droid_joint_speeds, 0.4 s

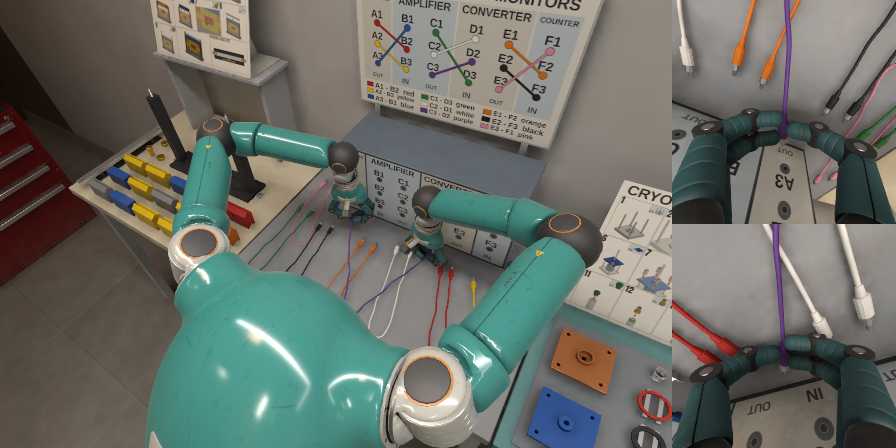R joints 121 46 -98 102 88 -67 9, 508 -42 2, 12 0 -99, 29 96 4, 5, tips 0 -12 129, 12 8 131, -12 11 131. L joints 111 69 -80 116 87 -82 8, 486 170 62, 12 4 -99, -41 91 -1, 4, tips 0 11 130, 12 -9 131, -12 -11 131. Torso joints 374. Base. Camera -114 -277 868, 51 44 -74, 56 -82 -10

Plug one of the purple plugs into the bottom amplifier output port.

[0.06, 0.04, 0.05, 0.03, 0.06, -0.06, -0.01, 1.00, 0.000, 0.006, -0.001, 0.000, -0.003, -0.003, 0.000, -0.004, -0.001, 0.00, 0.00, 0.00, 0.01, 0.00, 0.00, 0.00, 1.00, 0.000, 0.000, 0.000, 0.000, 0.000, 0.000, 0.000, 0.000, 0.000, 0.000, 0.000, 0.000, 0.000]
